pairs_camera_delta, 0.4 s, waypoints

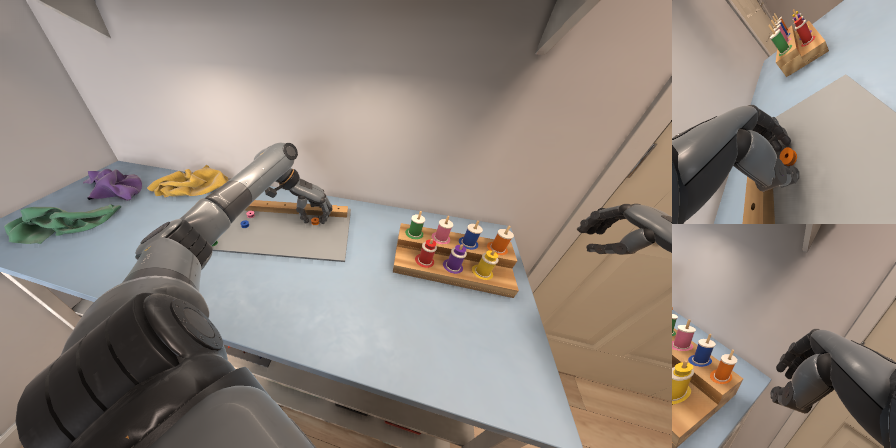R 526 28 540, -18 36 91, 7 -92 38, 23, tips 17 27 123, 25 66 125, 6 66 125, -14 67 121. L -68 -17 833, 3 76 64, -100 7 -3, 35, tips 17 -21 124, 26 -72 125, 6 -73 125, -13 -40 67. Base. Head 41 40. Camera 547, 0 -77 -64

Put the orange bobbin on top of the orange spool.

R: position x=+0 y=+0 z=+0 grip=+1 thumb thumb_x=+0 thumb_y=+0 thumb_z=+0 index index_x=+0 index_y=+0 index_z=+0 middle middle_x=+0 middle_y=+0 middle_z=+0 ring ring_x=-1 ring_y=+0 ring_z=+0 | L: position x=+0 y=+1 z=+0 rotation rx=+0.0 ry=+0.0 rz=+0.1 grip=-11 thumb thumb_x=+0 thumb_y=-6 thumb_z=+0 index index_x=-1 index_y=+7 index_z=+0 middle middle_x=+0 middle_y=+6 middle_z=+0 ring ring_x=+0 ring_y=+0 ring_z=+0 | base forward=+0 left=+0 turn_left=+0.0 | head pan=-0.1 tilt=+0.0
